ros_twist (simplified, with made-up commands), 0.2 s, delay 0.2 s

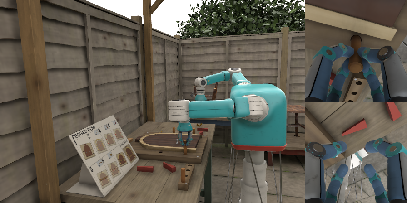R 349 -408 189, 1 0 -100, -98 -19 -1, 41, tips 0 -27 123, 27 0 123, 0 27 123, -27 0 123. L 377 89 97, -1 2 -100, -49 -87 -2, 13, tips 0 13 122, 13 0 122, 0 -14 122, -13 0 121. Base. Camera 124 1426 557, 31 -94 -15, -95 -31 -4

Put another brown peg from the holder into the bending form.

right_twist: {linear: {x: 0.000, y: 0.000, z: 0.000}, angular: {x: 0.00, y: 0.00, z: 0.00}}
right_gripper: {position: 0.041}
right_thumb: {thumb_x: 0.000, thumb_y: 0.000, thumb_z: 0.000}
right_index: {index_x: 0.000, index_y: 0.000, index_z: 0.000}
right_middle: {middle_x: 0.000, middle_y: 0.000, middle_z: 0.000}
right_ring: {ring_x: 0.000, ring_y: 0.000, ring_z: 0.000}
left_twist: {linear: {x: -0.004, y: 0.001, z: -0.024}, angular: {x: 0.00, y: 0.00, z: 0.00}}
left_gripper: {position: 0.000}
left_thumb: {thumb_x: 0.000, thumb_y: 0.000, thumb_z: 0.000}
left_index: {index_x: 0.000, index_y: 0.000, index_z: 0.000}
left_middle: {middle_x: 0.000, middle_y: 0.000, middle_z: 0.000}
left_ring: {ring_x: 0.000, ring_y: 0.000, ring_z: 0.000}
cmd_vel: {linear: {x: 0.000, y: 0.000}, angular: {z: 0.00}}
